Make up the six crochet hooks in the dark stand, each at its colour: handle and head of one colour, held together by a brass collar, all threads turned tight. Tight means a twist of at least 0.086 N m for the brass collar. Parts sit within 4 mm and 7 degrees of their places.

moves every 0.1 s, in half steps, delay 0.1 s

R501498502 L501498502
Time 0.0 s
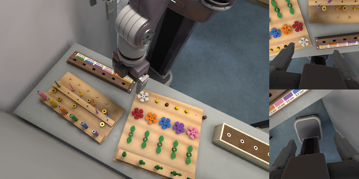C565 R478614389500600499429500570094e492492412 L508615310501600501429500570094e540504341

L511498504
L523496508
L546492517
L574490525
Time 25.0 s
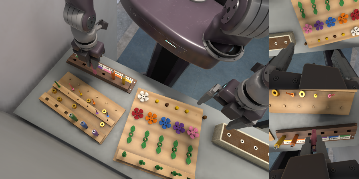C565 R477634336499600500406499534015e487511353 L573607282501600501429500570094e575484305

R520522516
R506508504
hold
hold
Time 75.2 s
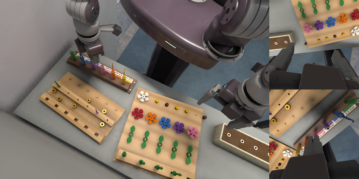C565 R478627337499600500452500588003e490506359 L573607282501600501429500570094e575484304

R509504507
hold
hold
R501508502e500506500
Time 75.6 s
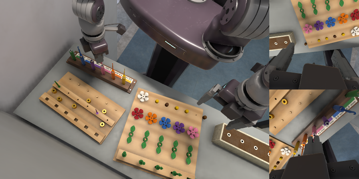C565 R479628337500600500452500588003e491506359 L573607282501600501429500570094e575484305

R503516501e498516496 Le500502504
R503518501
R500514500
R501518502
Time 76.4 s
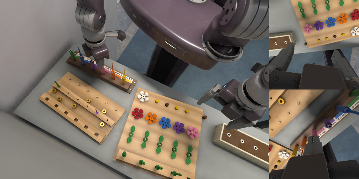C565 R480635337500600500452500588003e489511356 L573607282501600501429500570094e575484305

hold
hold
hold
R499504503500500500515
hold
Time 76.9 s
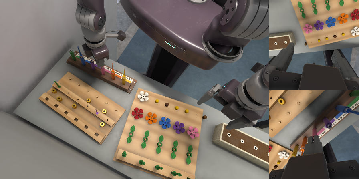C565 R480635337500600500452500588003e489511356 L573607282501600501429500570094e575484305

hold
R501498502
R501486502
R501466502
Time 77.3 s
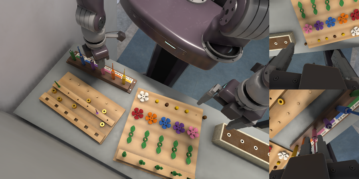C565 R480635337500600500452500588018e489511356 L573607282501600501429500570094e575484305

R501438502
R500410500
R499416478500498500500
R497452438
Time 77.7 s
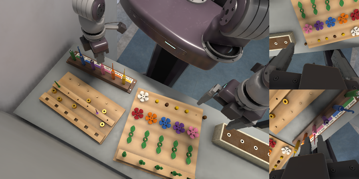C565 R480621337499600500452500588018e494500365 L573607282501600501429500570094e575484305

R494498405502496499500
R493534392
R493556392499496498500
R494562394497496499500
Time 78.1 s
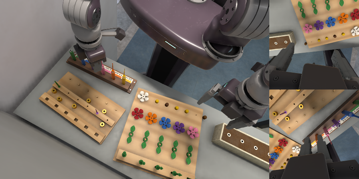C565 R479622318500600501450499587018e492509350 L573607282501600500429500570094e575484305

R495562398496496502500
R495562402498496501500
R496558419
R497550447496496500500
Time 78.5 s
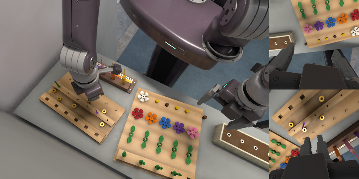C565 R478635297500600502448499585018e490525335 L573607282501600500429500570094e575484305

R499536472
hold
hold
R501498502
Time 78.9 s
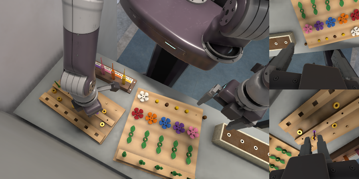C565 R477641291500600500446500584018e490530333 L573607282501600501429500570094e575484305

R501500502500500500500
hold
hold
R499508503
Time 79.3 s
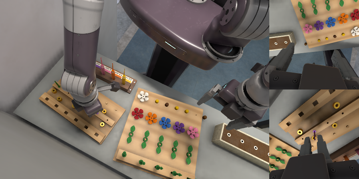C565 R478641291500600500446500584018e490530333 L573607281501600501429500570094e575484305

R502518504
R502530504
R501538502
R499542503
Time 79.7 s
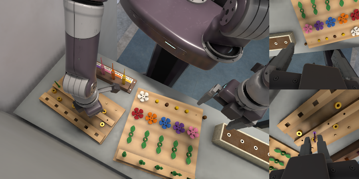C565 R478646291500600500446500584018e490535331 L573607282501600501429500570094e575484305

R499542503
R499530503
R502518504
hold
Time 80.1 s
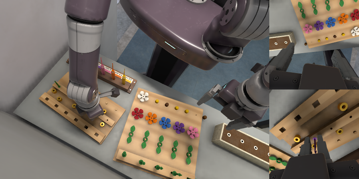C565 R477654291500600500446500584018e489540329 L573607281501600501429500570094e575484305

R501502502
hold
R499498503500500500482
hold
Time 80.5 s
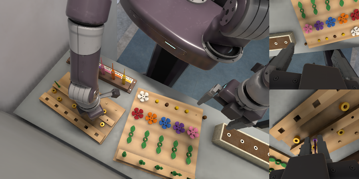C565 R478654291500600500446500584018e489541329 L573607281501600501429500570094e575484305

hold
hold
hold
hold
R501478502
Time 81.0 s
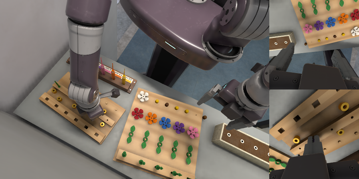C565 R478654291500600500446500584003e489540329 L573607282501600501429500570094e575484305

R500454504
R498424512
R496406526
R491406554
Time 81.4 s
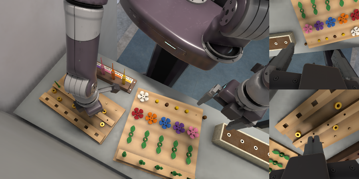C565 R477640293500600499446500584003e490528334 L573607281501600501429500570094e575484305

R485420582
R481442604
R479460613
R479476620
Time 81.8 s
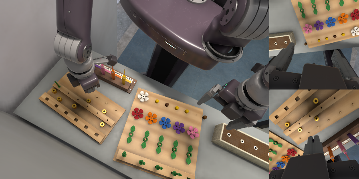C565 R473628312500600499446501584003e489513348 L573607282501600501429500570094e575484305

R480484622
R481488619
R482492610
R486506584
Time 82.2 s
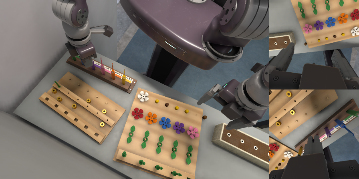C565 R469625338500600499446501584003e486505361 L573607282501600501429500570094e575484305

R491516556
R496514530
R498504512500500500500
hold
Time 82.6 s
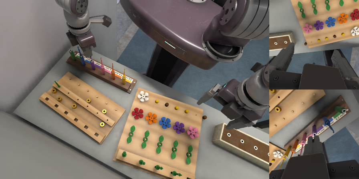C565 R468628343500600500446500584003e484506364 L573607282501600501429500570094e575484305

hold
R501508502
R501516502
R501518502
